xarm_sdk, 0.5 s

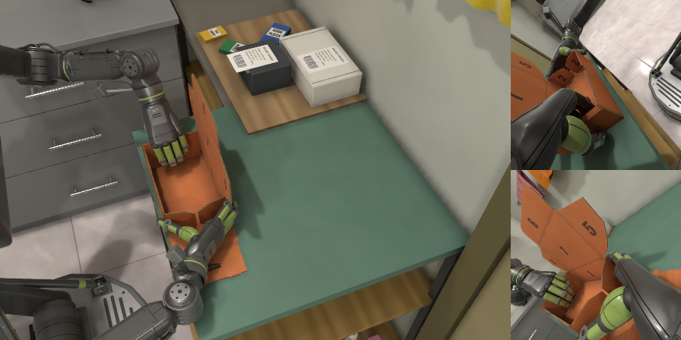R 406 -53 805, -15 98 -14, 99 15 3, 96, tips 15 -21 119, 21 132 105, 4 130 108, -13 131 104, -28 118 91. L 398 129 784, 10 4 -99, 3 100 4, 18, tips 14 -33 123, 21 -66 125, 4 -66 124, -12 -67 121, -28 -66 110. Base. Camera 306 -730 1728, 22 60 -77, 93 -36 -1
right.set_servo_cartesian([406.2, -52.9, 805.1, 169.0, -81.8, 109.6])
right.set_gripper_position(850)
right.move_thumb(15.2, -21.0, 118.9)
right.move_index(21.2, 131.7, 105.1)
right.move_middle(4.0, 130.2, 107.8)
right.move_ring(-12.6, 130.7, 104.4)
right.move_little(-27.6, 118.5, 90.8)
left.set_servo_cartesian([398.4, 128.8, 783.6, 177.5, 5.5, 177.8])
left.set_gripper_position(159)
left.move_thumb(14.3, -33.1, 122.6)
left.move_index(20.5, -65.6, 124.7)
left.move_middle(4.0, -66.5, 124.1)
left.move_ring(-12.4, -67.3, 121.4)
left.move_little(-27.7, -66.4, 109.6)
base.move(0.0, 0.0, 0.0)

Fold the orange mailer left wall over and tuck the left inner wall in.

right.set_servo_cartesian([404.3, -49.2, 792.1, 180.0, -84.3, 99.0])
right.set_gripper_position(847)
right.move_thumb(7.4, -10.1, 122.6)
right.move_index(20.2, 128.4, 107.6)
right.move_middle(3.9, 130.1, 107.9)
right.move_ring(-12.6, 130.9, 104.3)
right.move_little(-29.5, 117.2, 92.1)
left.set_servo_cartesian([393.1, 132.1, 785.7, 185.2, 11.0, 176.4])
left.set_gripper_position(0)
left.move_thumb(17.7, -47.3, 119.4)
left.move_index(20.5, -55.2, 122.7)
left.move_middle(4.0, -60.9, 124.2)
left.move_ring(-12.4, -63.8, 121.4)
left.move_little(-27.6, -61.6, 109.6)
base.move(0.0, -0.1, 0.0)
